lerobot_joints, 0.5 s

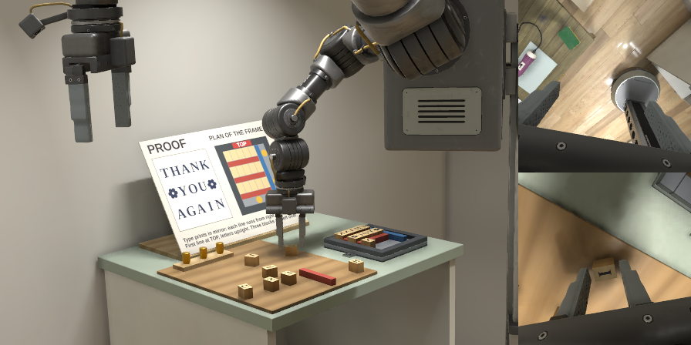R joints 75 53 -118 99 -51 -15 -146, 423 -400 41, 1 0 -100, -99 -16 -1, 38. L joints -27 135 24 104 -68 35 131, 461 469 457, 0 0 -100, 0 -100 0, 110. Torso joints 906. Camera -31 1496 621, 26 -94 -21, -97 -26 -4
{"right_j1.pos": 75.0, "right_j2.pos": 52.8, "right_j3.pos": -118.1, "right_j4.pos": 99.3, "right_j5.pos": -51.0, "right_j6.pos": -15.1, "right_j7.pos": -146.0, "right_grip.pos": 34, "left_j1.pos": -27.2, "left_j2.pos": 134.5, "left_j3.pos": 24.0, "left_j4.pos": 104.0, "left_j5.pos": -68.2, "left_j6.pos": 34.5, "left_j7.pos": 130.9, "left_grip.pos": 100, "t1.pos": 905.8}

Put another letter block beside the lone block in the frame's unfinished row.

{"right_j1.pos": 74.4, "right_j2.pos": 52.5, "right_j3.pos": -118.1, "right_j4.pos": 98.6, "right_j5.pos": -50.4, "right_j6.pos": -15.2, "right_j7.pos": -146.4, "right_grip.pos": 0, "left_j1.pos": -27.2, "left_j2.pos": 134.6, "left_j3.pos": 24.1, "left_j4.pos": 104.0, "left_j5.pos": -68.2, "left_j6.pos": 34.5, "left_j7.pos": 130.9, "left_grip.pos": 100, "t1.pos": 905.8}
